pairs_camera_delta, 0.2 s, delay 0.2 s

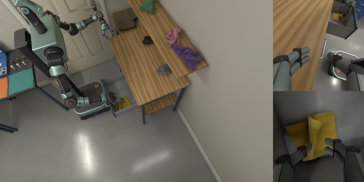R -162 119 1576, 30 28 91, 88 -45 -15, 28, tips 0 -23 145, 12 22 146, -12 22 146. L -286 -577 1684, 39 87 31, -82 48 -31, 40, tips 0 29 145, 12 -28 146, -12 -28 146. Base. Camera 2148, -6 -44 -90

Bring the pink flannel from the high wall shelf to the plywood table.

R: position x=-6 y=-10 z=-23 rotation rx=-0.5 ry=-1.3 rz=+0.7 thumb thumb_x=+0 thumb_y=+0 thumb_z=+0 index index_x=+0 index_y=+0 index_z=+0 middle middle_x=+0 middle_y=+1 middle_z=+0 | L: position x=+0 y=+0 z=+0 rotation rx=-0.1 ry=+0.0 rz=+0.0 grip=+1 thumb thumb_x=+0 thumb_y=+0 thumb_z=+0 index index_x=+0 index_y=+0 index_z=+0 middle middle_x=+0 middle_y=+0 middle_z=+0 | base forward=+0 left=+0 turn_left=+0.0
